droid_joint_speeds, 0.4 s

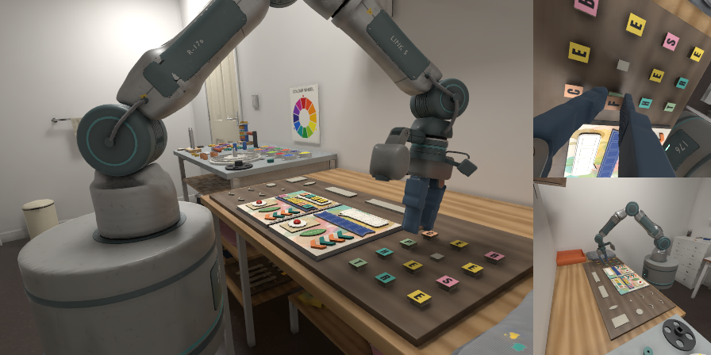R joints 8 43 93 -8 57 -111, 562 -104 65, -24 -8 -97, -92 -29 25, 24. Torso joints 136. Camera 186 -606 319, 17 96 -23, 98 -19 -7

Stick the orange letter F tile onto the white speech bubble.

[-0.34, -0.18, 0.28, 0.10, -0.16, 0.28, 0.77, 0.000]
